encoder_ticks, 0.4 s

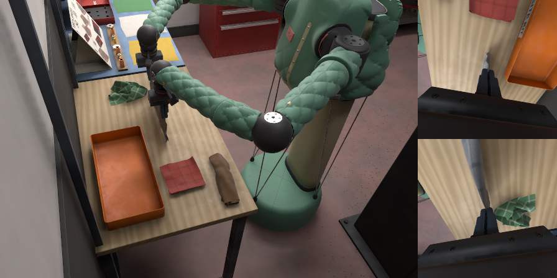R joints 78 43 -80 107 -99 94 -28, 753 -162 1015, 0 0 -100, 100 1 0, 3. L joints 92 38 -98 106 89 -83 -22, 753 98 1015, 0 0 -100, 100 0 0, 2. Torso joints 733. Base. Camera 967 1176 2011, -25 -65 -72, -95 31 5
2933,2542,1139,3269,926,3119,1733,3,3096,2477,931,3252,3064,1109,1800,2,733,0,0,2048

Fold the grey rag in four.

2933,2542,1139,3269,926,3119,1733,0,3096,2477,930,3252,3064,1109,1800,0,733,0,0,2048
